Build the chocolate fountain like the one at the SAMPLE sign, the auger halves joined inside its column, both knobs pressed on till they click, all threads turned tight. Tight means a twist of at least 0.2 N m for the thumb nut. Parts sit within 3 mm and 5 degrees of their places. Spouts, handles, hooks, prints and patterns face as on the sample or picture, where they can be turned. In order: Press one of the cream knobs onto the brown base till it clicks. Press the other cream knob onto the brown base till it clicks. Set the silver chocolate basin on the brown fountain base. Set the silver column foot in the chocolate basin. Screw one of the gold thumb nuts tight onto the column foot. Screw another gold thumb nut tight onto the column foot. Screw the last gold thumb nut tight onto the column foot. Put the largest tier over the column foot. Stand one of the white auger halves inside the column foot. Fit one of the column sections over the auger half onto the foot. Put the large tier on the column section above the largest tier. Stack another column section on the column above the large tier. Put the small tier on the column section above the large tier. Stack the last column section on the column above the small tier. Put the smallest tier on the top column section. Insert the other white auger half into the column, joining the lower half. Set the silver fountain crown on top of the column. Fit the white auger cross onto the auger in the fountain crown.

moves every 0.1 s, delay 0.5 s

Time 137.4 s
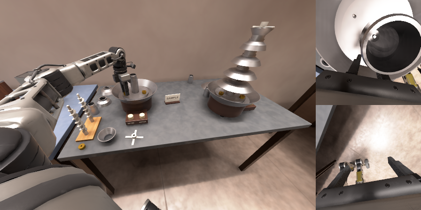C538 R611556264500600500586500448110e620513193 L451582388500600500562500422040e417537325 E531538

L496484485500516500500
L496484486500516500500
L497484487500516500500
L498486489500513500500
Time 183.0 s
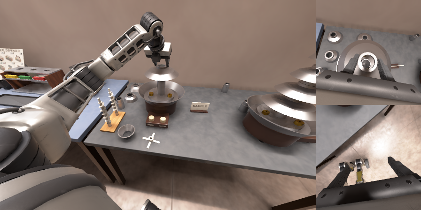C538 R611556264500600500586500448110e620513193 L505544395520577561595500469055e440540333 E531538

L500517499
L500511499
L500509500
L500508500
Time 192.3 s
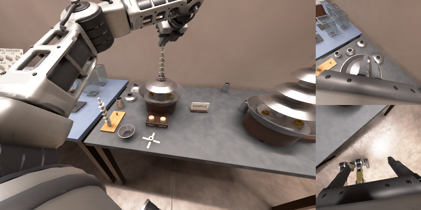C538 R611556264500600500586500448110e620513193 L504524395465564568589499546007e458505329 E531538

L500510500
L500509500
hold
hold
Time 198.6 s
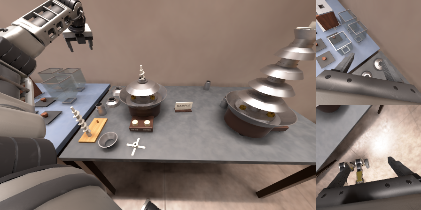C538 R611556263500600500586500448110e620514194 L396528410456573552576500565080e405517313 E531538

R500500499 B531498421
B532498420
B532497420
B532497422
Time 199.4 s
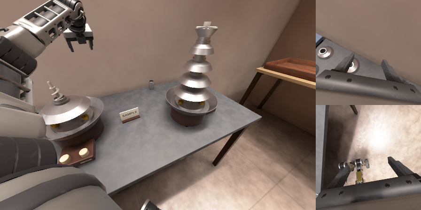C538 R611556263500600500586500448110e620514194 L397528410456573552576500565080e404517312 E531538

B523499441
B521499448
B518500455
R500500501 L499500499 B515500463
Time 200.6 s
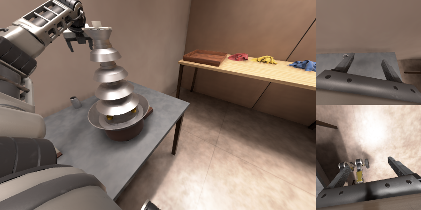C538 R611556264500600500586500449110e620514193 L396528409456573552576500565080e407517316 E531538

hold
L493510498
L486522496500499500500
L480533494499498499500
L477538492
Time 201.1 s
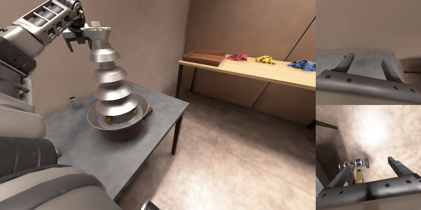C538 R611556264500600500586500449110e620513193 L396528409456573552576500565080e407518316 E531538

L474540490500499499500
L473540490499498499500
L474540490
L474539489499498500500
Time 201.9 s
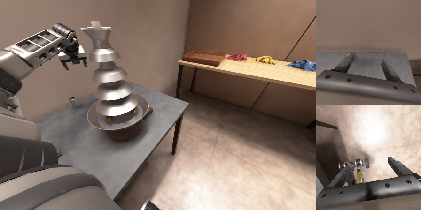C538 R611556264500600500586500449110e620513193 L378557403455575549574500568080e395530307 E531538

L475540493
L478540496499499499500
L485534499
L491525502500499500500
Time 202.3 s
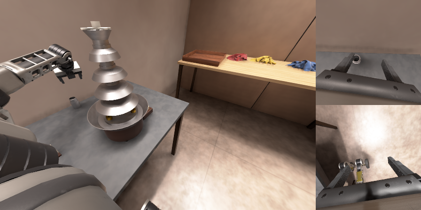C538 R611556264500600500586500448110e620513193 L366574398454576547572500570080e391534300 E531538

L495513502
hold
hold
hold
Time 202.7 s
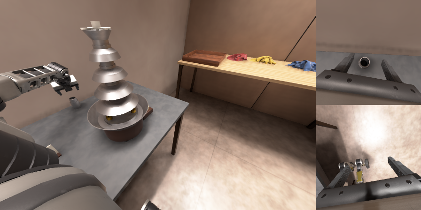C538 R611556264500600500586500448110e620513193 L358589396455577545571500571080e391535300 E531538

L500510500
L500520500
L500526500
L501527500
L501524499
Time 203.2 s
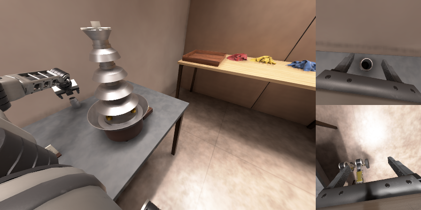C538 R611556264500600500586500448110e620513193 L356592397454577545570500571080e392535302 E531538

L501520499
L500516500
L500512500
L500506500
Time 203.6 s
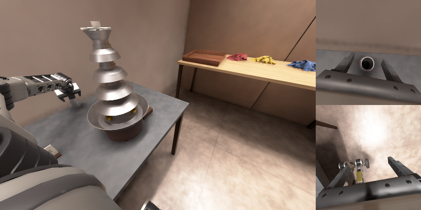C538 R611556264500600500586500449110e620513193 L356601397454577545570500571080e395536305 E531538

hold
hold
L500500500500500500460
L500500500500500500460
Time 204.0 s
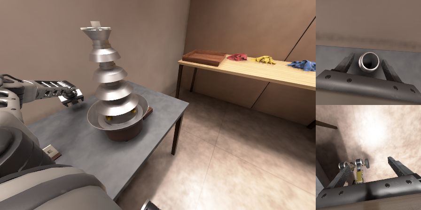C538 R611556264500600500586500449110e620513193 L356610397454577545570500571080e397537308 E531538

L500500500500500500460
L500500500500500500490
L500500500500500500490
L500500500500500500490
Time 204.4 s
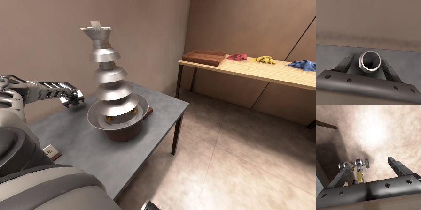C538 R611556264500600500586500448110e620513193 L356611396454577545570500571068e397537309 E531538

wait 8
L500489500
L500477500500499500500
L502464500500497500500
L505455500500496500500
L509450501500495500500
L512449501500494500500
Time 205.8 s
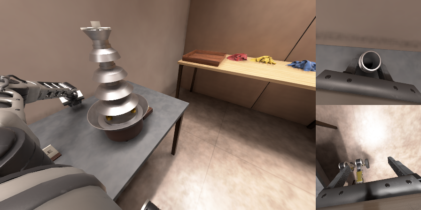C538 R611556264500600500586500449110e620513193 L357609396454577545570500571048e396537308 E531538

L515449502500494500500
L515450502500494500500
L516450502500494500500
L516450502500493501500
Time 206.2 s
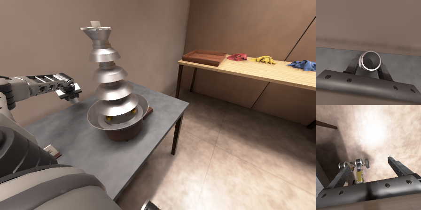C538 R611556264500600500586500448110e620513193 L358593396452577543567500575048e393535303 E531538

L515450502500493501500
L514450502500494500500
L513450502500494500500e518481517
L513452501500494500500e519477516
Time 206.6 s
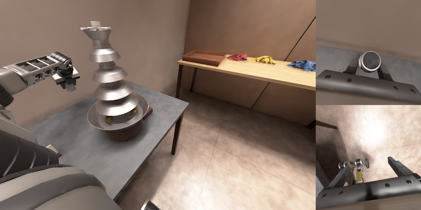C538 R611556264500600500586500448110e620513193 L364571397449577538559500580048e394532305 E531538

L511459501500495500500
L508471501500496501500
L504485501
L501495500
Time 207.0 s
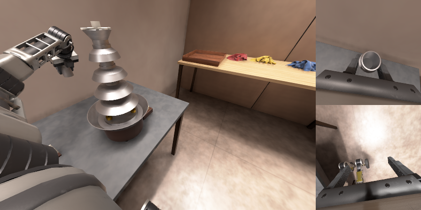C538 R611556264500600500586500449110e620514193 L371548398445577533551500586048e400526312 E531538

hold
L500500500
B499500500
B494500499
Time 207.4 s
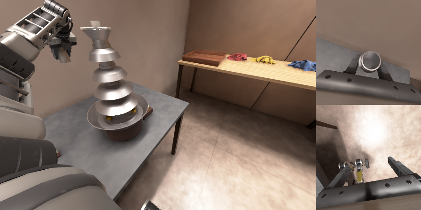C538 R611556264500600500586500449110e620513193 L375532398443577529545500589048e407519316 E531538

B484500497
B472500495
B461500493
B452500491
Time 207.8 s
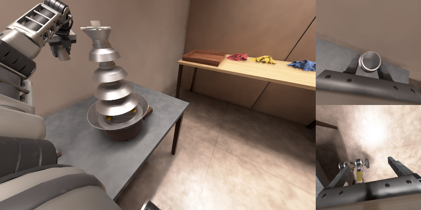C538 R611556264500600500586500449110e620513193 L375532398442577529545500589048e407519316 E531538

B445501490
B440501489
B437501489
B436500489
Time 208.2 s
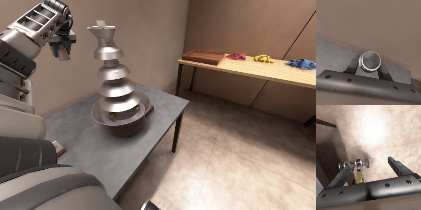C538 R611556264500600500586500449110e621513195 L375532398442577529545500589048e408519318 E531538

B438500489
B442501489
B447501490
B455501491
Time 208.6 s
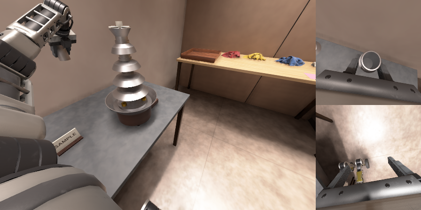C538 R611556264500600500586500449110e620513193 L375532398442577529545500589048e407519316 E531538

B464500493
B474500495
B485500498
B495500501
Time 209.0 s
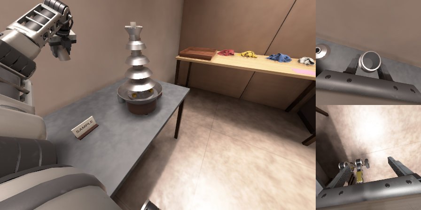C538 R611556264500600500586500448110e620513193 L375532398443577529545500589048e407519316 E531538

B498500510
B495500524
R499499500 L498500498 B491500538
L497500498 B488499550
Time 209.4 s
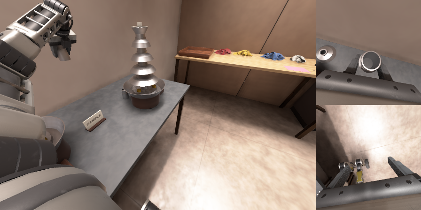C538 R611556264500600500586500448110e620513193 L375532398443577529545500589048e407519316 E531538

B485499559
R500500500 L499499499 B484499566
R499500500 B483499570
B483499572
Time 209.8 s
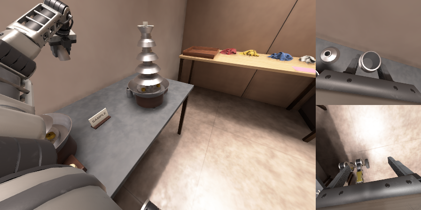C538 R611556264500600500586500449110e620513191 L375532398442577529545500589048e409519318 E531538

B483499570
B484499566
B486499559
L501499500 B488499549
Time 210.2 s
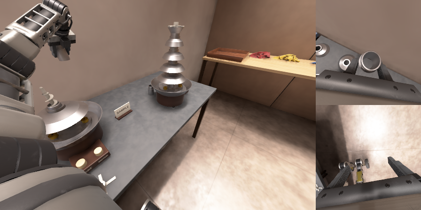C538 R611556264500600500586500448110e620513193 L374532398443577529545500589048e406519316 E531538

B491500538
R501500499 L502499500 B494500525
L502499501 B498500511
L503499501
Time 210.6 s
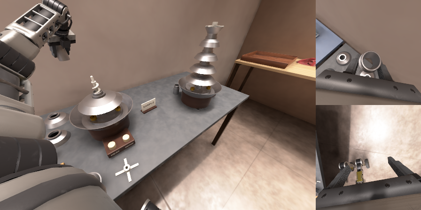C538 R611556264500600500586500448110e620513193 L374532398443577529545500589048e406519316 E531538

hold
hold
R500500499
hold
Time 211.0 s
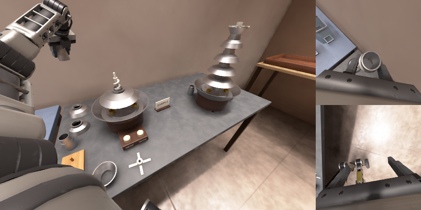C538 R611556264500600500586500448110e620513193 L375532398443577529545500589048e406519316 E531538

hold
L513499503500503500500
L527499505500507500500
L540498502500509500500
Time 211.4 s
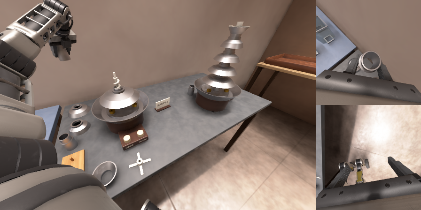C538 R611556264500600500586500448110e620513193 L375532398442577529545500589048e407519316 E531538

L546497496500510500500
L548496489500510500500
L547495485500509499500
L546494481499508499500
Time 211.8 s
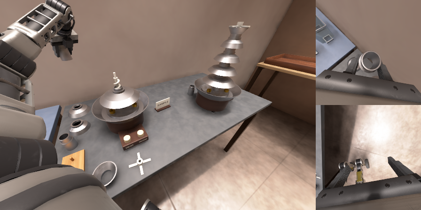C538 R611556264500600500586500448110e620513193 L381532399444576532550500587048e406520316 E531538

L545494479499507500500
L544493477500507500500
L544493475500507500500
L543492473499506499500e502489499
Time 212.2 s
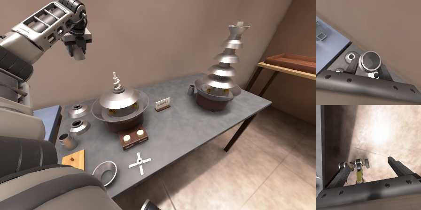C538 R611556264500600500586500448110e620513193 L402530396449576540562500578048e404521314 E531538

L542492473499506499500e502479496
L541493471500506500500e502475494
L540496469500506500500e503476494
L538502469499507499500e503481495
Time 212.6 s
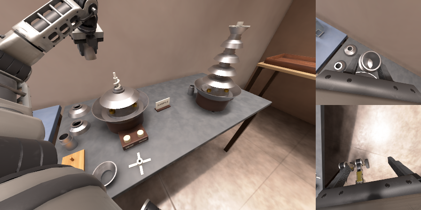C538 R611556264500600500586500448110e620513193 L421528385454576546570500571048e404521314 E531538

L534508470499507499500e503489498
L524514478499506500500e501497500
L514517488499504500500e499503501
L506512495e498503500
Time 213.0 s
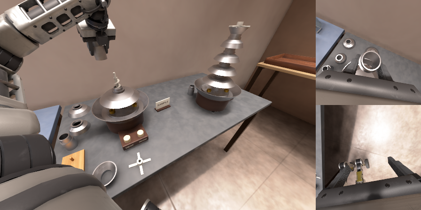C538 R611556264500600500586500449110e620513193 L440525373458576550577500564048e405512312 E531538

L502504498
hold
hold
hold
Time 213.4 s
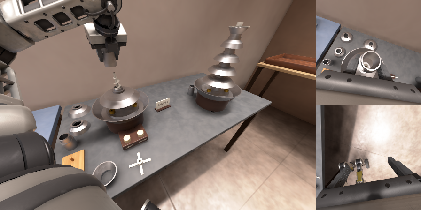C538 R611556264500600500586500449110e620513193 L451531363463577553582501557048e406510312 E531538

hold
L500511501501501500500
L500523501
L499531501
L500532500
L500531500
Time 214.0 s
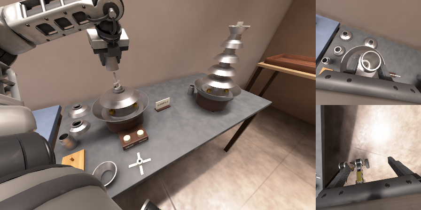C538 R611556264500600500586500449110e620513193 L451532363463577552582501557048e405510312 E531538

L500527500
L500520500
L500513499
L500509499
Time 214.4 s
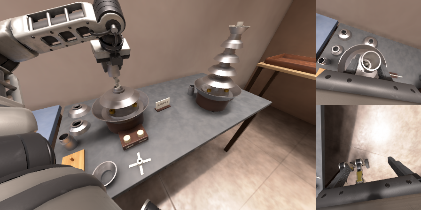C538 R611556264500600500586500449110e620513193 L451543363464576553583500556048e403516312 E531538

L500508500
L500504500
hold
hold
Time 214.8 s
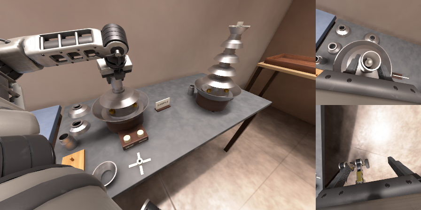C538 R611556264500600500586500448110e620513193 L451553363464576553583500556048e402519312 E531538

L500502500500499500520
hold
hold
hold
